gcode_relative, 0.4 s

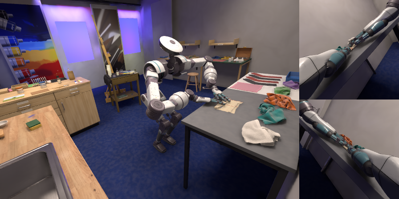R 576 60 748, 37 23 -90, 78 45 43, 35, tips 73 128 92, 38 177 119, 6 190 126. L 581 239 745, 38 -23 -90, -78 44 -44, 35, tips 73 -128 92, 37 -177 120, 7 -190 126. Base. Camera 1107 -1068 1407, -72 57 -41, 65 76 -8

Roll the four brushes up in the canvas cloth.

T1 G91 G1 X14.4 Y-0.4 Z-1.5 A0.0 B0.0 C0.0 S35.1
T2 G91 G1 X15.2 Y1.0 Z-0.9 A0.0 B0.0 C0.0 S37.2
T2 M100 (index) 0.8 -2.8 -5.1
